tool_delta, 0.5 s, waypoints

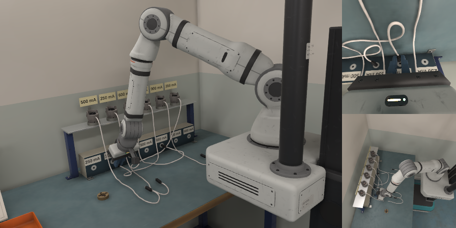R -242 501 1130, -37 79 48, -78 1 -62, 10. Camera 545, -1 26 96, 100 6 0

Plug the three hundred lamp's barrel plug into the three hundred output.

R480501513500500500490
